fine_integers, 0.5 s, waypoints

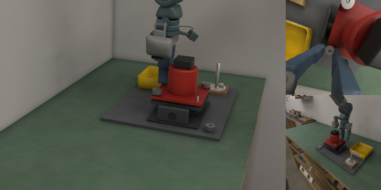R 654 82 87, 0 0 -100, -34 94 0, 25. Camera 40 1086 488, 53 -77 -36, -82 -58 4
65440,8208,8678,-5463,30925,65,2540

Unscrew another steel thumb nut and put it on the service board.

66459,7772,8736,6643,30689,35,3374
